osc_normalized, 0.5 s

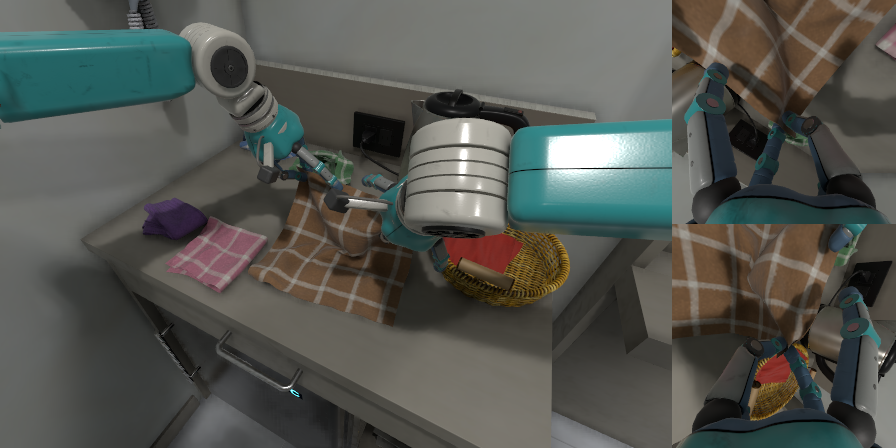R 499 0 244, 65 11 -75, 61 -66 43, 0, tips 0 -6 123, 75 0 122, 0 8 123, -75 0 122. L 593 170 245, 39 -30 -87, -77 42 -49, 0, tips 0 7 125, 76 0 121, 0 -5 127, -75 0 122. Base. Head 13 41. Camera 158 18 531, 73 16 -66, 22 -98 0

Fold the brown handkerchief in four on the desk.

[0.006, 0.002, -0.001, -0.002, -0.020, -0.037, 1.00, 0.000, 0.000, 0.000, 0.000, 0.000, 0.000, 0.000, 0.000, 0.000, 0.000, 0.000, 0.000, 0.029, -0.005, -0.006, -0.008, -0.012, -0.037, 1.00, 0.000, 0.000, 0.000, 0.000, 0.000, 0.000, 0.000, 0.000, 0.000, 0.000, 0.000, 0.000, 0.000, 0.000, 0.000, 0.000, 0.000]
